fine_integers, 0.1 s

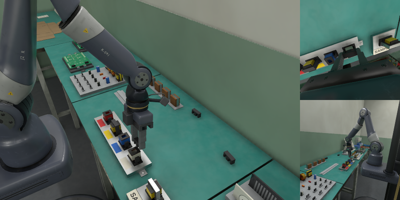R 375 -141 85, -14 -14 -98, 1 -99 14, 41. Base. Camera 170 -627 618, 38 72 -58, 87 -49 -5
37461,-14122,8518,29916,15,-2134,4118,0,0,0

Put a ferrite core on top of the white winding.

35890,-14051,8239,29917,4,-2156,3164,1,-1,-1
